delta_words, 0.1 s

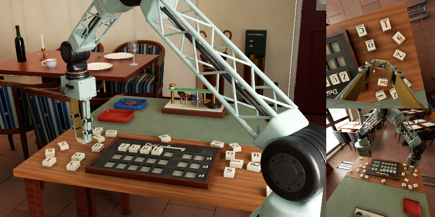R -336 623 1494, 0 100 0, -74 -1 67, 43. Base. Camera 690, -1 33 94, 100 2 0

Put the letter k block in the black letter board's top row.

R right 45 up 10 near 12 tipnear 1 ccw 15 close 9 B500500500
